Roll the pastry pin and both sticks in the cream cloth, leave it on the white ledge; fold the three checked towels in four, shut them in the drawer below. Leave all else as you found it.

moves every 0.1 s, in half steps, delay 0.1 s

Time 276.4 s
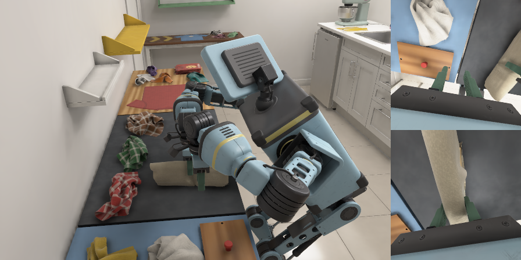C527 R489678512500600498499502600038e494627589 L499654458499600500493500600038e548620401

hold
hold
hold
hold
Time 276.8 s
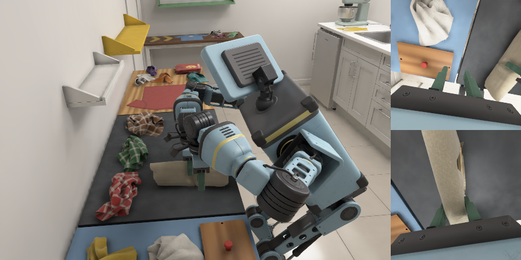C527 R489678512500600498499502600038e494627589 L499654458499600500493500600038e548620401

R500496500
R500494500
R500492500
R500490500
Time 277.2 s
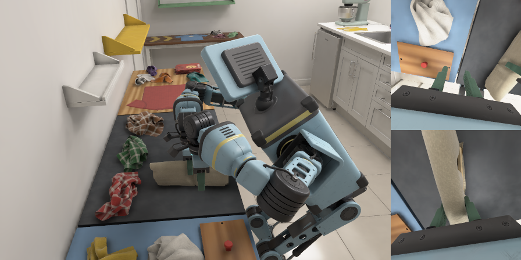C527 R489678512500600498499502600038e494626589 L499654458499600500493500600038e548620401

R500488500
R500488500
R500486500
R500486500
